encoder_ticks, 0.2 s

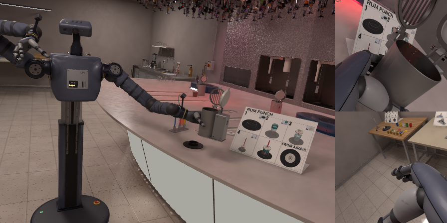R joints 2 124 40 137 -98 72 -27, 448 -235 487, 71 43 -56, 48 -87 -7, 96, tips 15 -12 123, 21 106 124, 4 106 125, -13 107 122, -28 104 102. L joints 29 48 -17 83 -19 -66 148, 654 602 207, 90 28 -32, 29 -96 -4, 80, tips 18 8 124, 20 -87 125, 3 -88 126, -13 -89 122, -29 -88 110. Torso joints 792. Base. Camera 1778 -263 584, -86 46 -23, 45 89 10
2068,3461,2499,3612,932,2865,1743,96,15,-12,123,21,106,124,4,106,125,-13,107,122,-28,104,102,2379,2590,1850,2994,1837,1292,3727,80,18,8,124,20,-87,125,3,-88,126,-13,-89,122,-29,-88,110,792,0,0,2048

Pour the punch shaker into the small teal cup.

2070,3458,2498,3614,931,2866,1742,96,15,-12,123,21,106,124,4,106,125,-13,107,122,-28,104,102,2368,2587,1852,2987,1824,1304,3741,65,19,-37,125,20,-53,119,4,-65,122,-12,-85,122,-29,-89,110,792,0,0,2048
